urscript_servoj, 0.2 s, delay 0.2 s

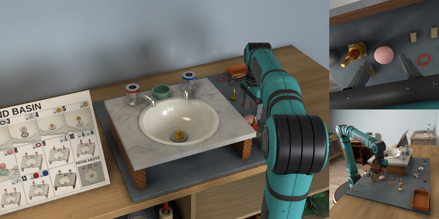R joints 18 -5 108 0 77 66, 577 -169 68, 0 0 -100, 99 11 0, 66. Camera -496 402 924, 79 -18 -58, -25 -97 -3
servoj([0.3159, -0.0809, 1.8855, -0.0024, 1.3358, 1.1435])
rq_move(101)

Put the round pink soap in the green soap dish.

servoj([0.3145, -0.0791, 1.8978, -0.0065, 1.3203, 1.1456])
